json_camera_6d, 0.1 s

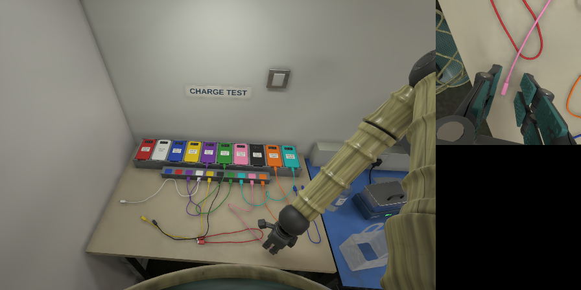R 205 371 795, -8 66 75, 61 -56 56, 31. Base. Camera 1675, 0 -71 -70
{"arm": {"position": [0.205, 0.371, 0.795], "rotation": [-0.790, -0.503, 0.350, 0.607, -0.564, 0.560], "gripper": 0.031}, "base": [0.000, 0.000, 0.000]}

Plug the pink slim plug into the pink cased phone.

{"arm": {"position": [0.206, 0.388, 0.809], "rotation": [-0.775, -0.517, 0.365, 0.627, -0.552, 0.550], "gripper": 0.017}, "base": [0.000, 0.000, 0.000]}
